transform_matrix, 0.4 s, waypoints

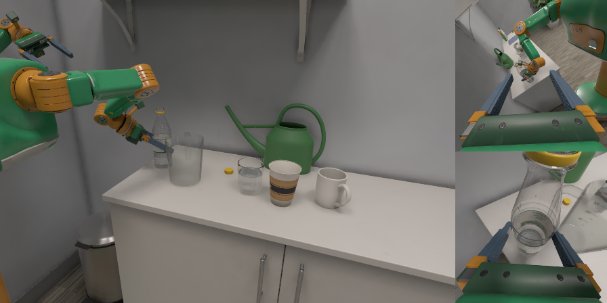R 439 -224 75, 58 -57 -58, -69 -72 2, 80. L 346 102 351, -13 -91 -40, -87 30 -40, 80. Camera -382 -715 442, 88 28 -38, 32 -95 3
right matrix: 0.425 -0.693 0.582 0.439 -0.389 -0.720 -0.574 -0.224 0.817 0.018 -0.576 0.075; gripper: 0.080
left matrix: -0.486 -0.865 -0.127 0.346 -0.293 0.297 -0.909 0.102 0.824 -0.404 -0.398 0.351; gripper: 0.080

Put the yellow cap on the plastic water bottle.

right matrix: 0.487 -0.693 0.531 0.450 -0.449 -0.720 -0.529 -0.235 0.749 0.019 -0.662 0.202
left matrix: -0.418 -0.906 -0.072 0.353 -0.323 0.222 -0.920 0.072 0.849 -0.361 -0.386 0.328
